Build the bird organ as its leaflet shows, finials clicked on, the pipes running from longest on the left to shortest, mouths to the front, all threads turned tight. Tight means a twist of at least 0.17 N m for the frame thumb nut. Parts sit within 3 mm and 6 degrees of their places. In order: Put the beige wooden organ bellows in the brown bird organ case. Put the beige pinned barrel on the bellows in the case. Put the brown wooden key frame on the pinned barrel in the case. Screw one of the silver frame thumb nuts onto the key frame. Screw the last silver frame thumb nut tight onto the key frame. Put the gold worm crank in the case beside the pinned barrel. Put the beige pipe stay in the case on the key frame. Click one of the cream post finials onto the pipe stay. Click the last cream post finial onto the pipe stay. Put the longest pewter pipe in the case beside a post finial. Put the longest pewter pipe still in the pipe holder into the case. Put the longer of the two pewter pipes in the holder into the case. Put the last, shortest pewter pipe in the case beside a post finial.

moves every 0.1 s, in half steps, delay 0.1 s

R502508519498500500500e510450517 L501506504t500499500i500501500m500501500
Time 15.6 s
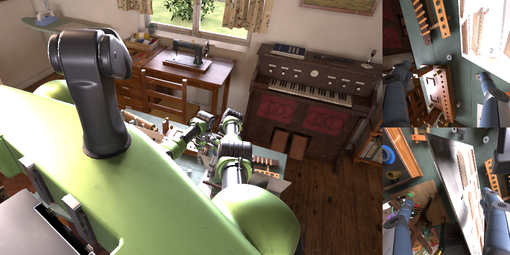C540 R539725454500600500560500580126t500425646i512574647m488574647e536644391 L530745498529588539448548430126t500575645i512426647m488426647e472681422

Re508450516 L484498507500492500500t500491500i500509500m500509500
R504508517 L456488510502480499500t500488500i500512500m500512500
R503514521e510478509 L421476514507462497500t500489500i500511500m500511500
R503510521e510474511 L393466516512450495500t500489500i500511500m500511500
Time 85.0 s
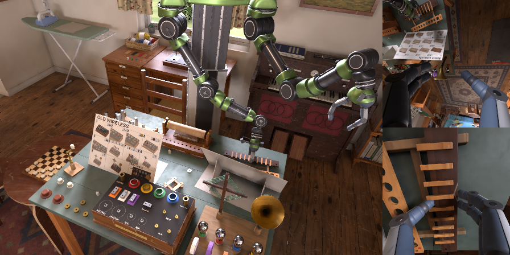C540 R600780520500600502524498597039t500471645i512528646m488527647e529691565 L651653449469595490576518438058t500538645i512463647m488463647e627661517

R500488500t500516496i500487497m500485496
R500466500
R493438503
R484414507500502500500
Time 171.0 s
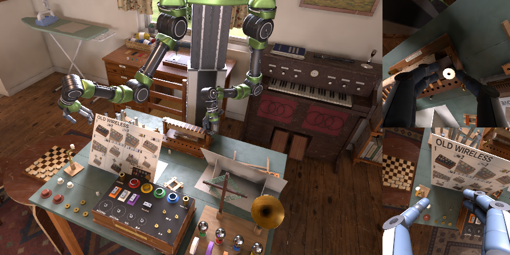C540 R376697494515596525599486494065t500458645i512540646m488541647e436682536 L535750546490598515554518418031t500526646i512478646m488479646e603707598

Lt500498499
Lt500497499
hold
hold
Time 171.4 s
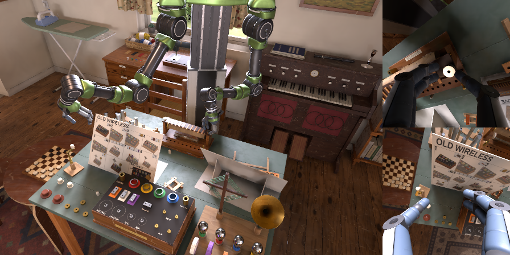C540 R376697494515596525599486494065t500458645i512540646m488541647e436682536 L535750546490598514554517418029t500524645i512478646m488479646e602707598

hold
Lt500498500
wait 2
Lt500498500
L500504502
hold
Lt500497499
hold
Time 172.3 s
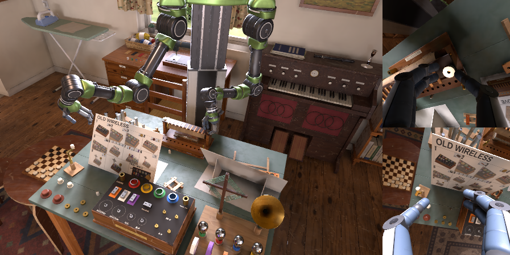C540 R376697494515596525599486494065t500458645i512540646m488541647e436682536 L535750546490598514554517418029t500524646i512478646m488479646e602707598

L498502501
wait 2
L484502498
L468502497
L458502502t500496499
L457502515
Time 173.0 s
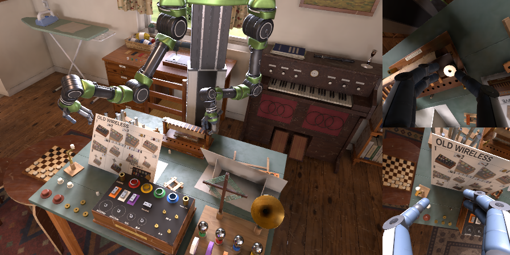C540 R376697494515596525599486494065t500458645i512540646m488541647e436682536 L532750546491599514554517418030t500525646i512478646m488479646e600707596

L467504527t500494499
L481504539
L499502541
L514502538t500501500
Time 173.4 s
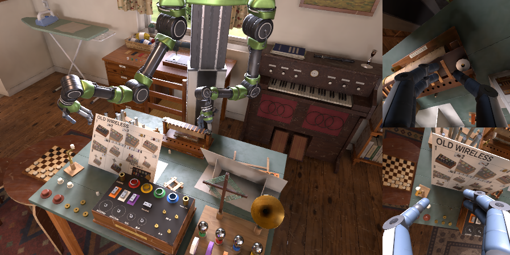C540 R376697494515596525599486494065t500458645i512540646m488541647e436682536 L527750549491599514554517418025t500521645i512478646m488479646e599707595

L528502527t500503500
L538504515
L539502499
L537502484t500502501
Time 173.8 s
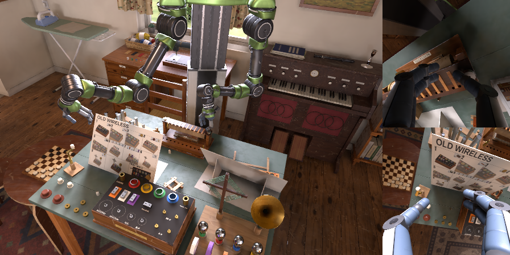C540 R376697494515596525599486494065t500458645i512540646m488541647e436682536 L531750555490599514554517418026t500521645i512478646m488479646e604706597

L527502472
L516504461t500503501
L498504456
L481504457t500504501
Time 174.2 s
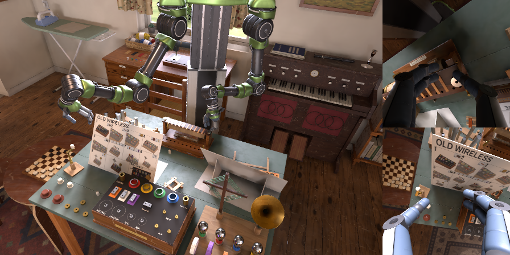C540 R376697494515596525599486494065t500458645i512540646m488541647e436682536 L537750552490598515554518418026t500521645i512478646m488479646e607706600

L465502467
L454502479
L451502497
L458502513
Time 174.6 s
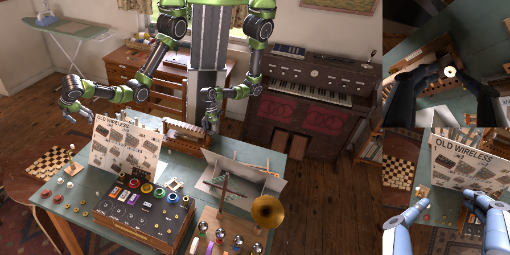C540 R376697494515596525599486494065t500458645i512540646m488541647e436682536 L533750546490598515554517418031t500527646i512478646m488479646e601707597

L471502528t500496499
L483502537
L501502539
L516502537t500498500
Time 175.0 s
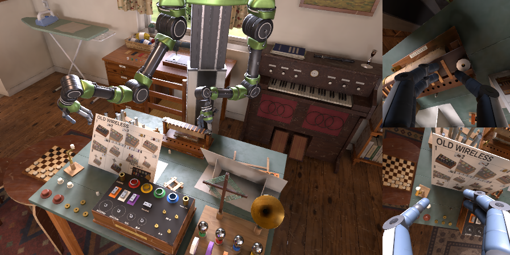C540 R376697494515596525599486494065t500458645i512540646m488541647e436682536 L527750549491599514554517418029t500524646i512478646m488479646e599707595

L530504528
L537504517
L541504501
L536504486t500502500
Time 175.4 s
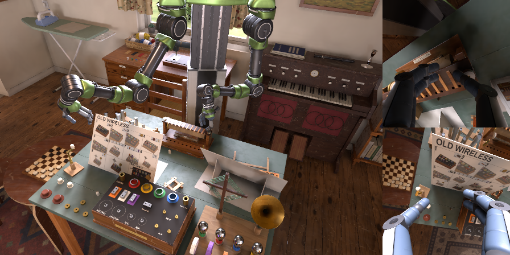C540 R376697494515596525599486494065t500458645i512540646m488541647e436682536 L531750555490599514554517417026t500521645i512478646m488479646e604706597

L528504470
L514502460
L498502456
L480502456t500505501
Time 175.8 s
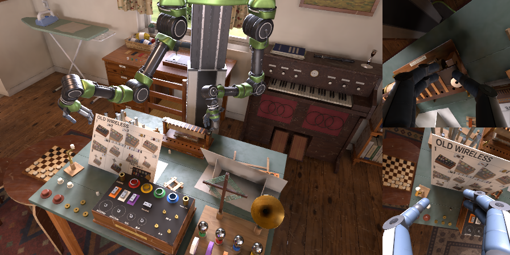C540 R376697494515596525599486494065t500458645i512540646m488541647e436682536 L537750552490598515554518418024t500519644i512478646m488479646e607706600

L464502463t500507502
L456502469498500500500t500508502
L476506482491502496500t500507502
L494508490483502492500
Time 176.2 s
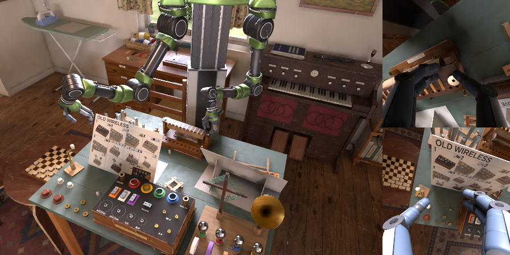C540 R377697494515596525599486494065t500458645i512540646m488541647e436681536 L535750547492598515555517418026t500522645i512478646m488479646e601707597

L504514493480502489500
L506516491480502489500
L506512493
Lt500499500
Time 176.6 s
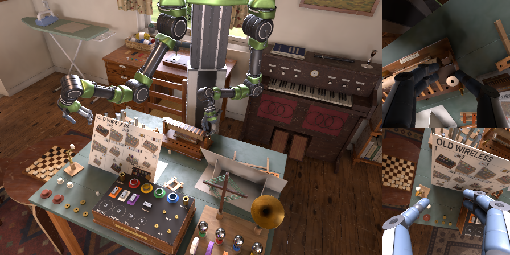C540 R376697494515596525599486493065t500458645i512540646m488541647e436682536 L535751546497600505555506417031t500526646i512478646m488479646e602707597

Lt500497499
hold
hold
Lt500499500
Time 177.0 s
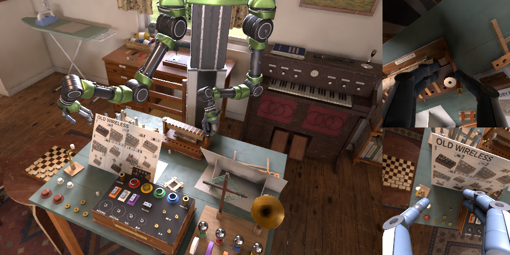C540 R376697494515596525599486494065t500458645i512540646m488541647e436682536 L536752545498600502555503416029t500525646i512478646m488479646e603707597

Lt500499500
hold
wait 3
L497502497
hold
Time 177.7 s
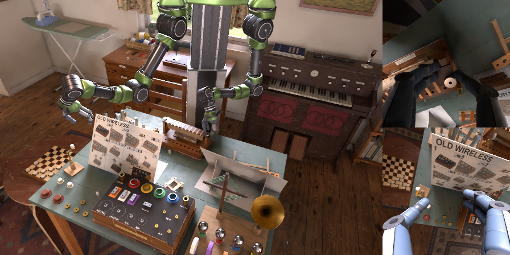C540 R376697494515596525599486494065t500458645i512540646m488541647e436682536 L536752545498600502555503416028t500523645i512478646m488479646e603707597

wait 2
L499504498i500499500m500499500
L497502497
L497498497
L499492498
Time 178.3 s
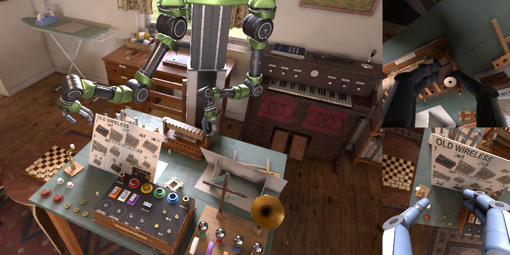C540 R376697494515596525599486494065t500458645i512540646m488541647e436682536 L535752545498600502555503416028t500523645i512478646m488478646e603707597

L498484500
L498478500
L498476500
L499478498
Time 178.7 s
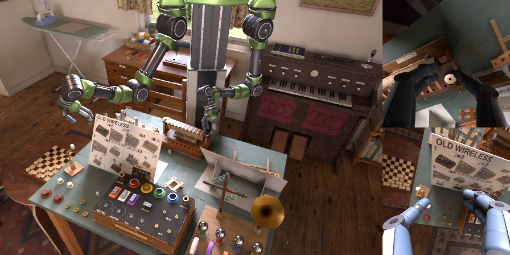C540 R376697494515596525599486494065t500458645i512540646m488541647e436682536 L535749545498600502555503416029t500523645i512478646m488478646e602707596

L499486498
hold
hold
hold
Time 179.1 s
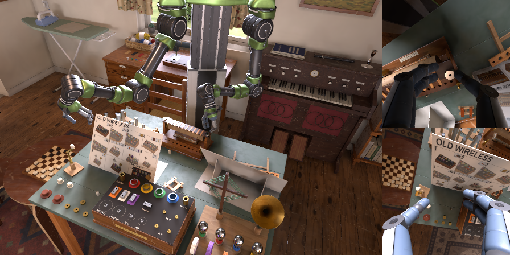C540 R376697494515596525599486494065t500458645i512540646m488541647e436682536 L535746545498600502555503416029t500523645i512478646m488478646e602707596

hold
L492502482
L487504468
L487514470
L492528482
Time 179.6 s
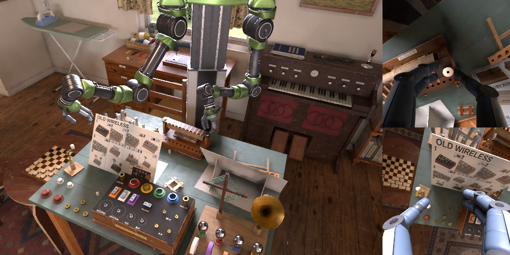C540 R376697494515596525599486494065t500458645i512540646m488541647e436682536 L534746542498600502555503416029t500523645i512478646m488478646e600707596

L496534493
L499534498
L500524500
L500514500
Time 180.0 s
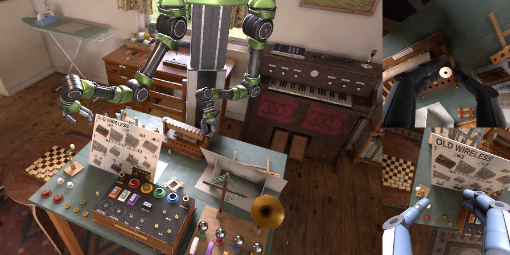C540 R376697494515596525599486494065t500458645i512540646m488541647e436682536 L534751540499600502555503416029t500523645i512478646m488478646e599707595

hold
hold
L500502500t500496500i500503500m500504500
L501502502t500490500i500510500m500510500
Lt500490497i500507498m500507498
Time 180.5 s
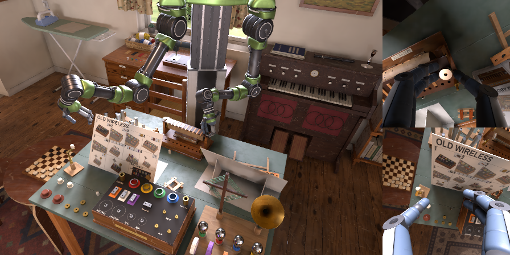C540 R376697494515596525599486494065t500458645i512540646m488541647e436682536 L534752541498600502555503416025t500521645i512479646m488480646e599707595

L502502500t500499500i500501500m500502500
Lt500501500i500503501m500499500
Li500502501
Li500504501
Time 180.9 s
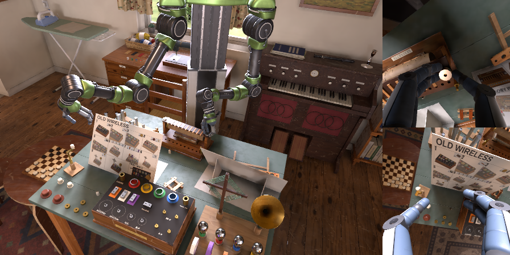C540 R376697494515596525599486494065t500458645i512540646m488541647e436682536 L534752541498600502555503416019t500519646i512485646m488482647e600707596

L500504500500502500500t500488495i500507497m500510497
L498504500500510500500t500478490i500514494m500517494
L498502500500520500500t500481491i500511494m500515494
L498502500500536500500t500479490i500511494m500518492
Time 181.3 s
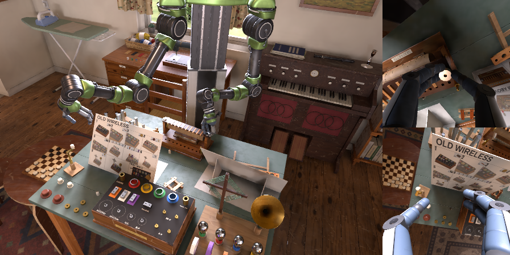C540 R376697494515596525599486494065t500458645i512540646m488541647e436682536 L534752541498600502552503415013t500516644i512490645m488483646e600707596

L498502500500548500500t500476488i500514493m500521491
L498500500500548500500t500472485i500517491m500524489
L498500500498538500500t500469482i500520490m500526487
L498500501498524500500t500466479i500522488m500529485
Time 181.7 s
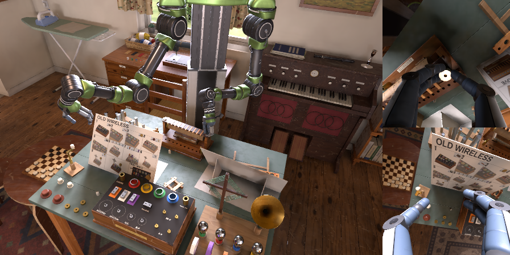C540 R376697494515596525599486494065t500458645i512540646m488541647e436682536 L534752541499600503530503405012t500516644i512490644m488484646e603707598

Lt500465478i500523487m500531484
hold
L498500501i500522488
hold
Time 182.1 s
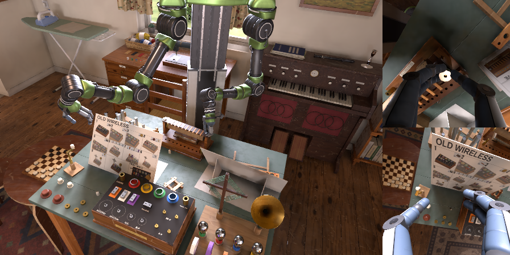C540 R376697494515596525599486494065t500458645i512540646m488541647e436682536 L534752541500600502523502403009t500515644i512496642m488483646e605706599

L496500501500500500500t500465478i500508497m500533483
Lt500481491i500502499m500518493
Lt500501500i500498501m500501500
Lt500502500i500496501m500499500
Lt500502500i500494501m500498500
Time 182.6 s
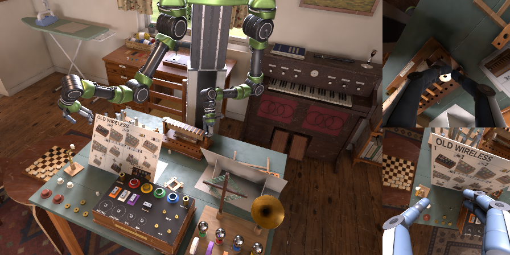C540 R376697494515596525599486494065t500458645i512540646m488541647e436682536 L534752541500600502523503403009t500517644i512502640m488482647e605706599

Lt500502500i500493502m500497500
Lt500502500i500493502m500497500
Lt500502499i500493502
Li500492502
Lt500499500i500492503
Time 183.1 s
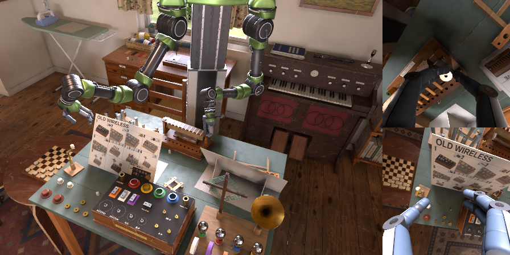C540 R376697494515596525599486494065t500458645i512540646m488541647e436682536 L534752541500600502523502403016t500521644i512497639m488478647e605706599

Li500492503
L494502499500492500500i500492504
L493500496500476500500
L493502496500454500500i500493504
L493506496500428500500i500493504
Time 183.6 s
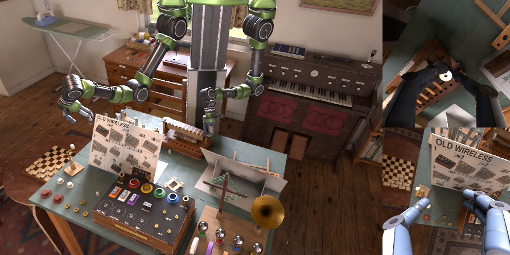C540 R376697494515596525599486494065t500458645i512540646m488541647e436682536 L535751541500600502527502404017t500520644i512494640m488478647e604706598

L493506496500420500500i500493504
L493506496500430500500
L493506496500452500500i500491505
L493506496500474500500
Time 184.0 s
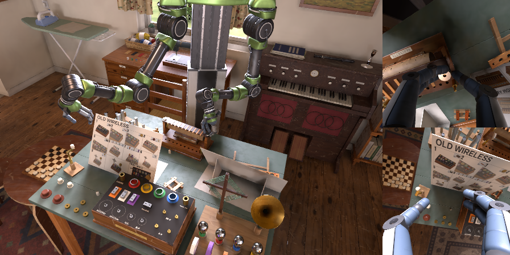C540 R376697494515596525599486494065t500458645i512540646m488541647e436682536 L535751541499600502563502422016t500520644i512496639m488478647e598707595

Li500489506
hold
Li500488506
Li500487506
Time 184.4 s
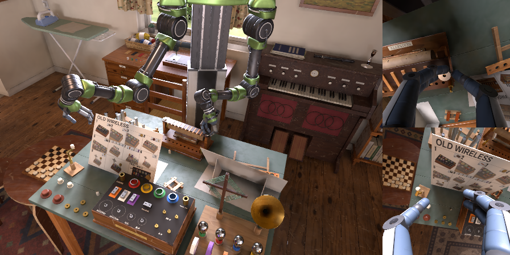C540 R376697494515596525599486494065t500458645i512540646m488541647e436682536 L535751541499600502571502430016t500520644i512496640m488478647e596707594

hold
Li500486507
hold
Li500485507
L491508494t500499502i500485509m500504500
L487510493t500498501i500491507m500505500
L485510492t500497501i500494505m500505500
L489506493t500495500i500501500m500505500
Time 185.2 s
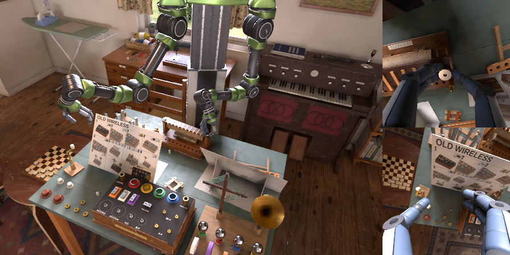C540 R376697494515596525599486494065t500458645i512540646m488541647e436682536 L533752541499600502571502430018t500519646i512485647m488482647e596708593

Lt500499500m500505500
Lt500492497i500508497m500505498
Lt500477489i500519492m500515493
Lt500466480i500529485m500524487
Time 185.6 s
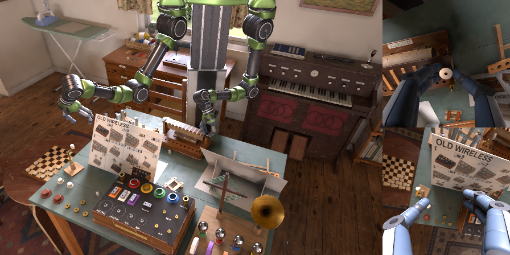C540 R376697494515596525599486494065t500458645i512540646m488541647e436682536 L533752540499600502571502430016t500518646i512485647m488485646e595708593

Lt500465478i500530484m500525487
L495502497500508502500t500464477i500532483m500526487
L494502499500520502500t500464477i500533482m500526487
L494502499498538500500
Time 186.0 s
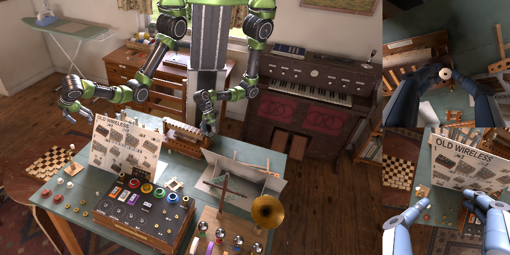C540 R376697494515596525599486494065t500458645i512540646m488541647e436682536 L533752540498600503570503429013t500516644i512486647m488488645e596708593

L496502499498550500500
L498502500498548500500t500464477i500535481m500521489
L500502500500538500500i500536480m500517491
L501502502500522500500
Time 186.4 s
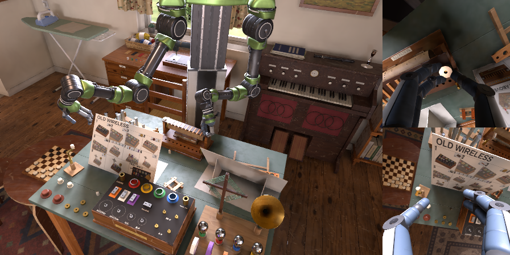C540 R376697494515596525599486494065t500458645i512540646m488541647e436682536 L532752540499600502550503413009t500515644i512484647m488494643e599707595

L501504502500512500500t500466479i500538479m500513493
hold
Lt500467480i500538479m500511494
hold
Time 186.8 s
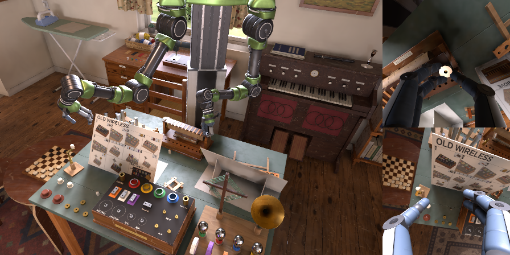C540 R376697494515596525599486494065t500458645i512540646m488541647e436682536 L532752540499600503544503410009t500515643i512483647m488496643e600707596

hold
Lt500482492i500521492m500505498
Lt500499500i500501500m500501500
Lt500501500i500499500m500499500
Lt500502500i500498500m500498500
L504504501t500503500i500497500m500496500
Lt500505500i500494500m500488501
Lt500507500m500483502
Lt500503501i500495499m500481503
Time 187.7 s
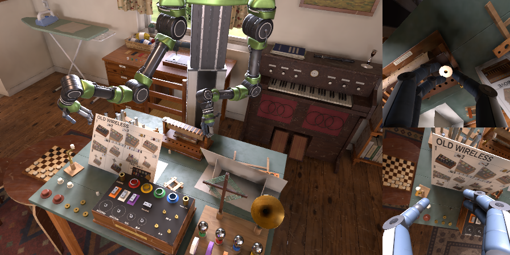C540 R376697494515596525599486494065t500458645i512540646m488541647e436682536 L532752540499600503544503410017t500520644i512480647m488492643e600707596

hold
Lm500497502
L498502500500494500500i500501500m500501501
L498500500500486500500
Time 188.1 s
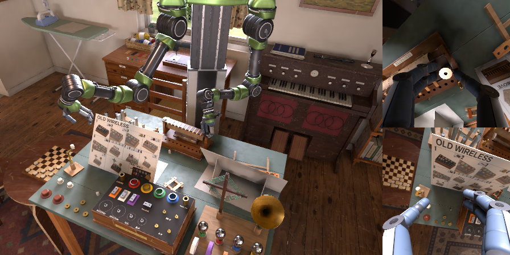C540 R376697494515596525599486494065t500458645i512540646m488541647e436682536 L533752540499600503543503410031t500523645i512475646m488476646e600707596

L500500498500472500500m500501500
L500502498500456500500i500501500
L500506500500452500500
L498506500500458498500
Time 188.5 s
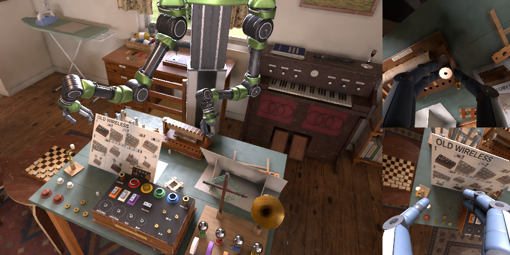C540 R376697494515596525599486494065t500458645i512540646m488541647e436682536 L533752540498600502556503417030t500523645i512477646m488477647e599707595

L498504500500472498500
L499502498500484498500
hold
L499502498500498500500
